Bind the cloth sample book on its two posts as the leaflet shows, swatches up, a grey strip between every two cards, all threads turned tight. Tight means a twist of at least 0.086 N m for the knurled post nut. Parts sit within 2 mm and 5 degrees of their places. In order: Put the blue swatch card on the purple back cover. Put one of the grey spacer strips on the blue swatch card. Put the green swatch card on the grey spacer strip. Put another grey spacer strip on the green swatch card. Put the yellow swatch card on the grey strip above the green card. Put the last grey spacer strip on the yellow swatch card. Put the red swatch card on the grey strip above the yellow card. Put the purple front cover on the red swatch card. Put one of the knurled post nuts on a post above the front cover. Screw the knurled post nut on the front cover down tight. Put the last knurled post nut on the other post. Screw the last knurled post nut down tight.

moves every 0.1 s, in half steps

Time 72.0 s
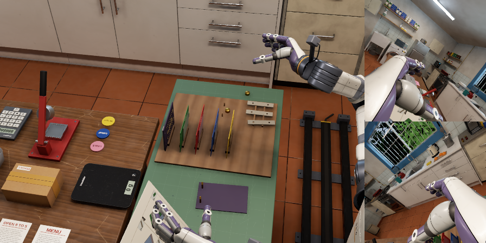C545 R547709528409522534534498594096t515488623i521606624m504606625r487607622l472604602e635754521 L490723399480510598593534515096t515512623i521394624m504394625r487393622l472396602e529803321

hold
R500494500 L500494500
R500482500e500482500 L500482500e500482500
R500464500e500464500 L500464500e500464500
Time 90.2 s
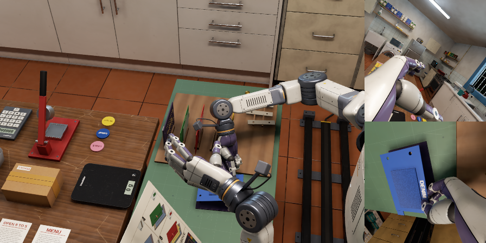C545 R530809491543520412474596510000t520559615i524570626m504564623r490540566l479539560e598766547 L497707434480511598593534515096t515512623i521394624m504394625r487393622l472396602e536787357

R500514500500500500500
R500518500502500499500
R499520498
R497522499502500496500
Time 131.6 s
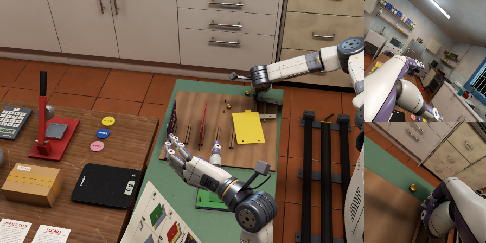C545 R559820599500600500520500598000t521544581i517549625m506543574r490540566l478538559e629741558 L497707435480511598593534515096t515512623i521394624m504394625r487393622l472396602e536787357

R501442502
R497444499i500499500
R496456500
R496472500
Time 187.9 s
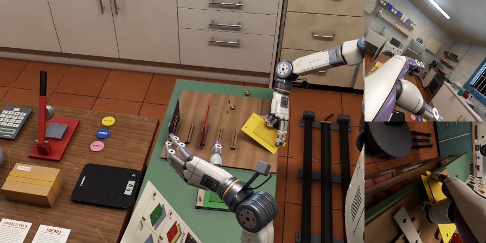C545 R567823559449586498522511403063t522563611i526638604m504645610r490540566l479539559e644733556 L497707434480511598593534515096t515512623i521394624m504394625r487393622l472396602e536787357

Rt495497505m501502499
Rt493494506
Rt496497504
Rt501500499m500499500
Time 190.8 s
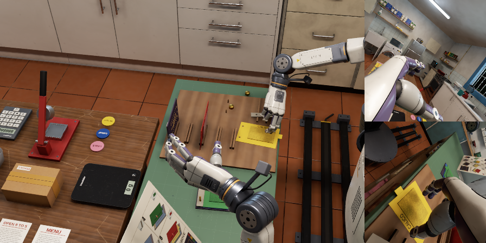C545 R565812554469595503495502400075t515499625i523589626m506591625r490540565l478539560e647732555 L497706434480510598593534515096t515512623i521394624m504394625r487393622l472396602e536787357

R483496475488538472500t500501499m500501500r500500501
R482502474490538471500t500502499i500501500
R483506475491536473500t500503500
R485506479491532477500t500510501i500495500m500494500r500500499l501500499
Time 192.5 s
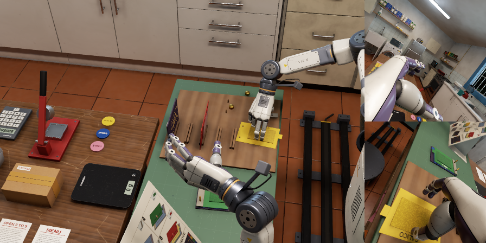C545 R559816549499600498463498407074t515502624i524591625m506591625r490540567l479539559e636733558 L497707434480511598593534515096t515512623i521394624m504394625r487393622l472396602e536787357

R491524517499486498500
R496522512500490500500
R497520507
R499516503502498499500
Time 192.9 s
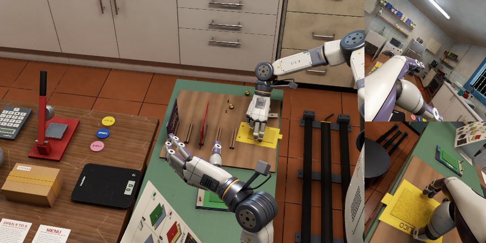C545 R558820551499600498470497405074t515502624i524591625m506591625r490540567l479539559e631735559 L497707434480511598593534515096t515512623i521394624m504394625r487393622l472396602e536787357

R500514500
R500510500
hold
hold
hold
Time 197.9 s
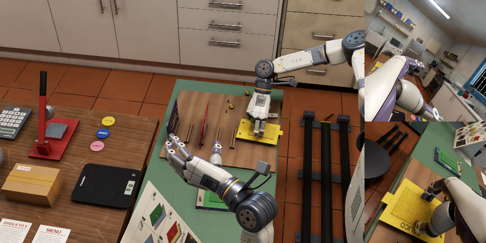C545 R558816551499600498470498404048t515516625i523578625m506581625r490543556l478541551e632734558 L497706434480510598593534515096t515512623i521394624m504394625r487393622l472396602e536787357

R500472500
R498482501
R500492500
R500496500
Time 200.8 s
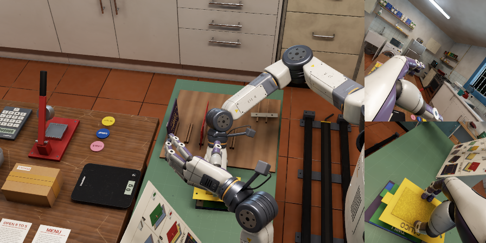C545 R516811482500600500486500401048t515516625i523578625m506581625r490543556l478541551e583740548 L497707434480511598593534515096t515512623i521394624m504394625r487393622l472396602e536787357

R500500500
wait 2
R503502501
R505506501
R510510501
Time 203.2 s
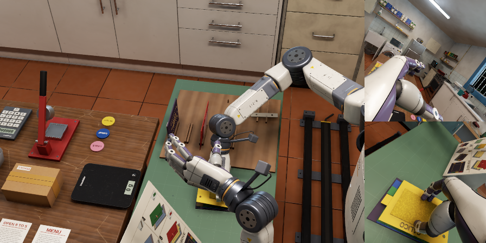C545 R519818482500600500486501401046t515516625i523574625m506581625r490543556l478541551e583742548 L497707434480511598593534515096t515512623i521394624m504394625r487393622l472396602e536787357

R500512500
R501512502
R500498500
hold
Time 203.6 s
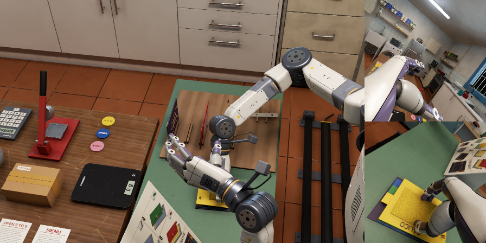C545 R519818482500600500486500401046t515516625i523574625m506581625r490543556l478541551e583742548 L497707434480511598593534515096t515512623i521394624m504394625r487393622l472396602e536787357

hold
hold
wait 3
R500498500501500497500
R498496501499500494500
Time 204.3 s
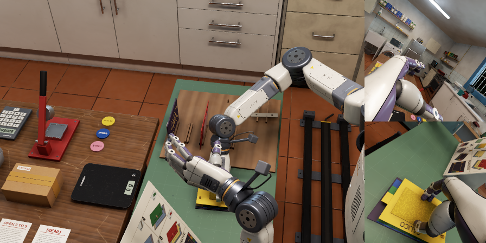C545 R519818482501600501486501401046t515517625i523574625m506581625r490543556l478541551e583742548 L497707434480511598593534515096t515512623i521394624m504394625r487393622l472396602e536787357

R498496501499500494500
R499500503499498494500
R498506501
R498510501501500497500
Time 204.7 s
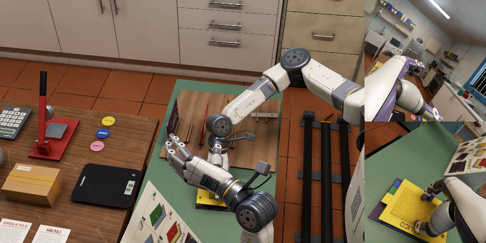C545 R519818483505600500487500401046t515517625i523574625m506581625r490543556l478541551e581742547 L497707434480511598593534515096t515512623i521394624m504394625r487393622l472396602e536787357

R500510500
R500510500
R500508500
hold
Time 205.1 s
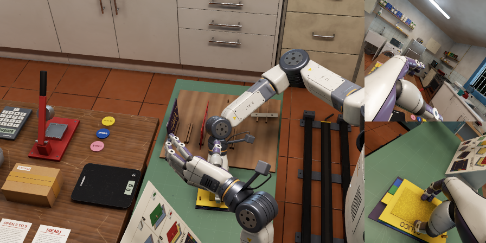C545 R519820483505600500487501401046t515517625i523574625m506581625r490543556l478541551e581743547 L497707434480511598593534515096t515512623i521394624m504394625r487393622l472396602e536787357

hold
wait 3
Rt500503500i500505501m500497499r500499502l501500501
Rt500492500i501512501m500505500r500498507l501498505
Rt500486500i501516501m500510500r500498508l500499505
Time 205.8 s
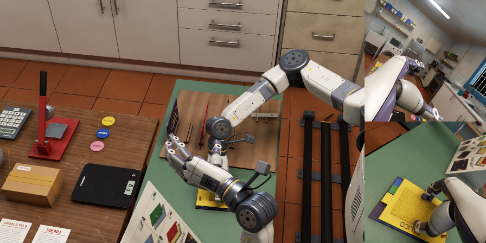C545 R519820483505600500487501401049t515516625i523579625m506581625r490541558l478541553e581743547 L497707434480511598593534515096t515512623i521394624m504394625r487393622l472396602e536787357

Rt500486500i501512500r500499507l500499504
Rr500500504
Rl500500502
hold
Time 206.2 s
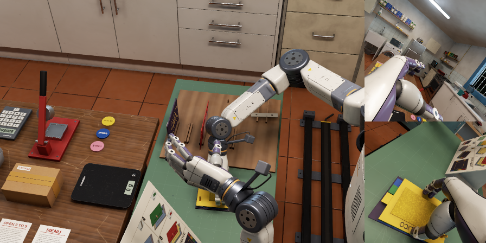C545 R519820483505600500487501401074t515502625i524591626m506591625r490540566l478540558e581743547 L497707434480511598593534515096t515512623i521394624m504394625r487393622l472396602e536787357

hold
R500496500l501500501
R500492500
R500478500
R500464500l500499501
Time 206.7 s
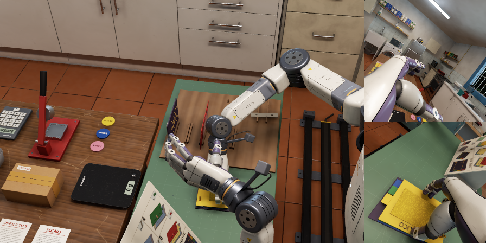C545 R519819483505600500487501401074t515502625i524591626m506591625r490540566l479540558e581742547 L497707434480511598593534515096t515512623i521394624m504394625r487393622l472396602e536787357

R500446500
R502440499
R502450499
R500466500
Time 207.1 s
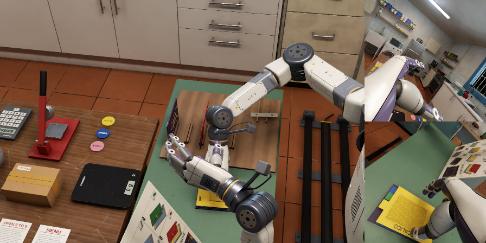C545 R519807483505600500487501401074t515502625i524591626m506591625r490540566l478539559e583738549 L497707434481510598593534515096t515512623i521394624m504394625r487393622l472396602e536787357

hold
hold
R500500500
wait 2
Ri499501500m500499500
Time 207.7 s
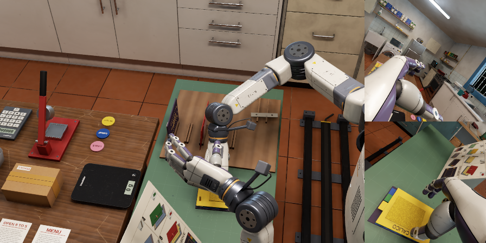C545 R519805483505600500487501401074t515502625i524591626m506591625r490540566l478539559e583737549 L497707434480511598593534515096t515512623i521394624m504394625r487393622l472396602e536787357

Rt499496500i497505500m499484495
Rt500491500i495510500m499462479
Rt500488499i493512499m499457461
Rt500490498i494509498m500470459
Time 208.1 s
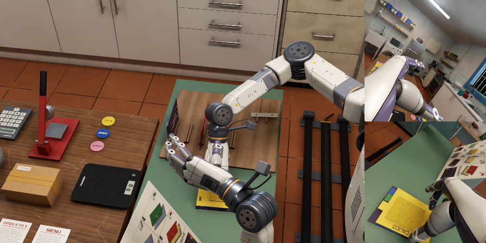C545 R519805483505600500487501401069t515492624i518603625m505549596r490540566l478539559e583737549 L497707434480510598593534515096t515512623i521394624m504394625r487393622l472396602e536787357

Ri498504498
Rt500497499i498502499m501497487
Rm501499494
hold
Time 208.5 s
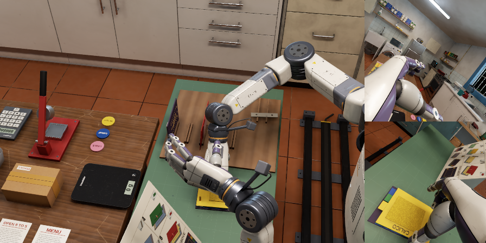C545 R519805483505600500487501401072t515488623i515606624m506543576r490540566l478539559e583737549 L497707434480511598593534515096t515512623i521394624m504394625r487393622l472396602e536787357

Rm500500498
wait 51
R504498507497506502500t500511502i500490502
R509496518492516507500t500517500i500483499
R519494535486530511500i500484497
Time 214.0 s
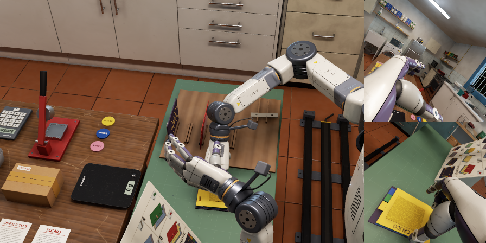C545 R519805483504600499484499401064t515493624i515600625m506543575r490540566l478539559e586737551 L497707434480510598593534515096t515512623i521394624m504394625r487393622l472396602e536787357

R527490549480542514500t500511494i500487490
R532488560474554515500t501510487i501488484
R535488565473560517500t501511485i501489487
R536488567475562517500t501511487i501490492
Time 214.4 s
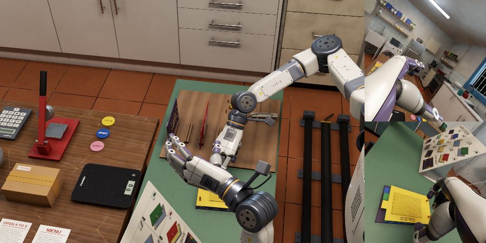C545 R525802495489598483450480416033t516513613i516577609m506543575r490540566l478539559e610737558 L497707434481511598593534515096t515512623i521394624m504394625r487393622l472396602e536787357

R537490569478562518500t501512493i501491498
R539492568481562519500t500504498i501496499m500500499
R538494566485562518500t500504500i500496500
R526496547491546512500t500501500
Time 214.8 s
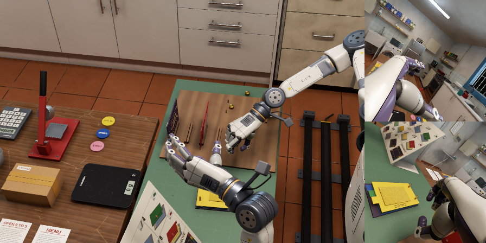C545 R532800509468592479423462449020t516521607i517570607m506543574r490540566l478539559e636734558 L497707434481510598593534515096t515512623i521394624m504394625r487393622l472396602e536787357

R514498527495526508500
R507500515499516505500t500503500m500500501
R506502513499514503500t500503499i500496499m500500499r500500499
R507500512499512503500t500502500i500501500m500500501r500500501
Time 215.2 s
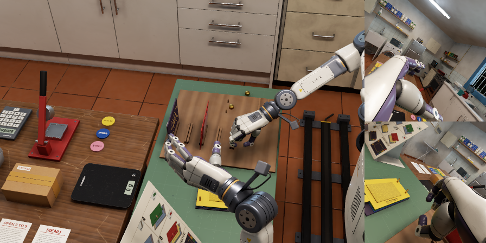C545 R534800513461590482418457463016t517525606i517568608m506543574r490540566l478539559e641731557 L497707434480511598593534515096t515512623i521394624m504394625r487393622l472396602e536787357

R508496514498512504500i500501500r500500501e508482498 Le500500500
R508496514499514503500m500500501e503474498 Le500500500
R507500512499514503500e502476499
R507502515499514503500e503482498
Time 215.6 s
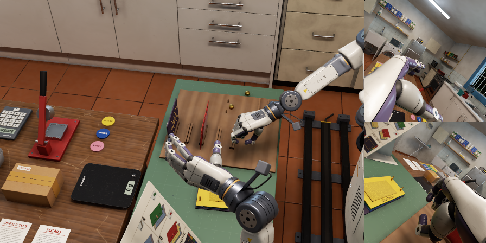C545 R535799516457589485416455471015t517525606i517569608m506543574r490540567l478539559e643727557 L497707434480510598593534515096t515512623i521394624m504394625r487393622l472396602e536787357

R512500523499522505500r500500499
R525502541499542505500
R532502558499560505500
R536506567500570504500
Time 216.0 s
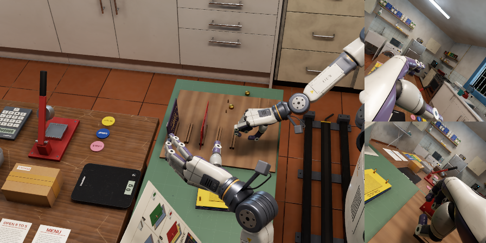C545 R539799524451587497413451495016t517525606i517569608m506543574r490540566l478539559e645722556 L497707434481511598593534515096t515512623i521394624m504394625r487393622l472396602e536787357

R535508570500570500500
R535512570500570496500
R532514569498570492500
R531516567493570488500
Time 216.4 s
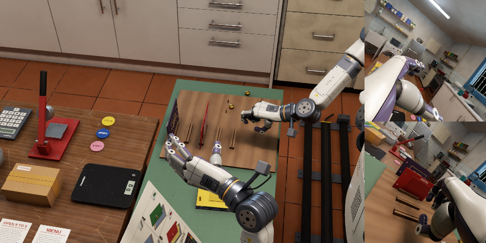C545 R546801540457588519420453538016t517525606i517569608m506543574r490540566l478539559e644722556 L497707434480510598593534515096t515512623i521394624m504394625r487393622l472396602e536787357

R530518569489570486500
R529520567488566484500
R527522568483566484500
R525522569479566485500
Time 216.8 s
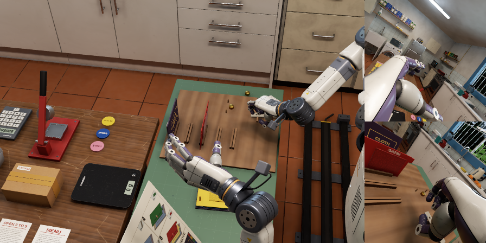C545 R554806554479594526443466575016t517525606i517569608m506543574r490540566l478539559e641726557 L497707434480511598593534515096t515512623i521394624m504394625r487393622l472396602e536787357

R525524569476564487500
R525524569474564488500
R525524569472562491500
R524522563471556494500
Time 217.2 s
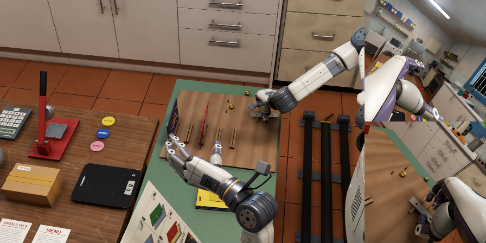C545 R560811568497599513481486597016t517525606i517569608m506543574r490540566l478539559e639730557 L497707434480511598593534515096t515512623i521394624m504394625r487393622l472396602e536787357

R522520552476546496500
R516514537483534499500
R509508523490522499500
R503502510
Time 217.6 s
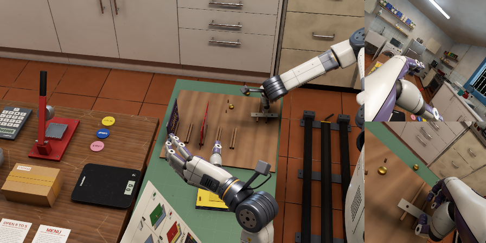C545 R564814576500600500507500600016t517525606i517569608m506543574r490540566l478539559e637731558 L497707434480511598593534515096t515512623i521394624m504394625r487393622l472396602e536787357

hold
hold
R500508500
R500516500
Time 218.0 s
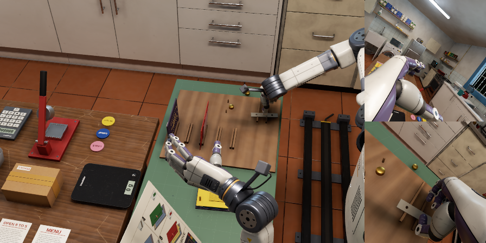C545 R564815576500600500508500600016t517525606i517569608m506543574r490540566l478539559e637731558 L497707434480510598593534515096t515512623i521394624m504394625r487393622l472396602e536787357

R500528500
R500536500
R500540500
R498536501
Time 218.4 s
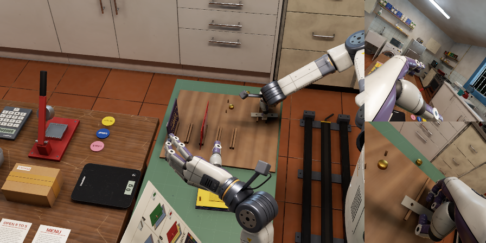C545 R564822576500600500508500600016t517525606i517569608m506543574r490540566l478539559e635734558 L497707434480511598593534515096t515512623i521394624m504394625r487393622l472396602e536787357

R500528500
R500518500
R500512500
hold
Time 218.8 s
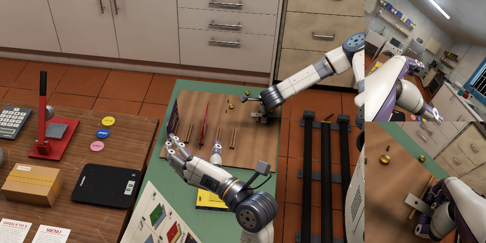C545 R564826576500600500508500600016t517525606i517569608m506543574r490540566l478539559e634736558 L497707434480511598593534515096t515512623i521394624m504394625r487393622l472396602e536787357

R500504500
hold
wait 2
Rt501505500i501495500
hold
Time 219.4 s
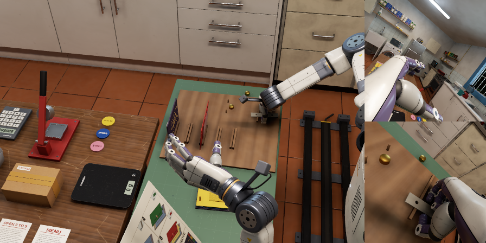C545 R564826576500600500508500600015t517526606i517568608m506543574r490540566l478539559e634737558 L497707434480510598593534515096t515512623i521394624m504394625r487393622l472396602e536787357

hold
Ri500495500
Rt500497500i500499500
Rt500500499i500497499m500500499r500500499l501500499
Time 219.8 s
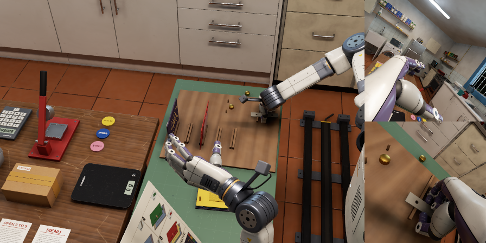C545 R564826576500600500508500600009t517529607i518563608m506543574r490540566l478539559e634737558 L497707434480511598593534515096t515512623i521394624m504394625r487393622l472396602e536787357

Rt500503498i501496498m500500497r500500497l501500497
Rt500505498i500495498
R500498500t501505498i501494498m500500497r500500497
R500494500t501505499i501494498m500500497r500500497l501501498
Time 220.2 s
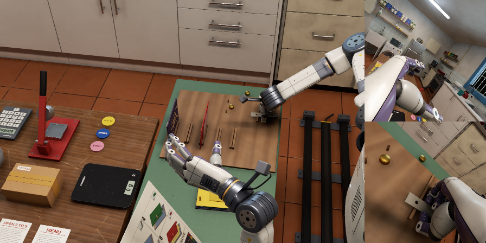C545 R564826576500600500508500600007t518530606i518562607m506543571r490540563l479539556e634737558 L497707434480510598593534515096t515512623i521394624m504394625r487393622l472396602e536787357

R500486500i501494498m500500497l501501498
R499474498500498500500t500506498i501494498m500500497r500500497l500501498
R491464485500494500500t500507497i501494498m500500497r500500497l500500498
R478462467500484500500
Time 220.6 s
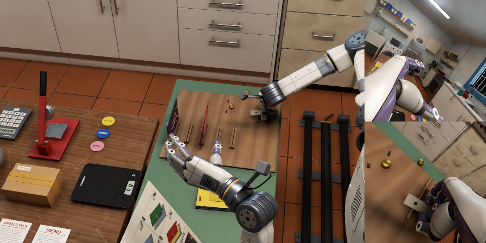C545 R562820574500600500505500600006t518530607i518560607m506543567r490540559l479540554e635734558 L497707434480510598593534515096t515512623i521394624m504394625r487393622l472396602e536787357

R460468442500474500500m500500497r500501497l500501498
R443478417500462500500
R434484402500454500500
R431486397500450500500m500501498r499501499l500501499
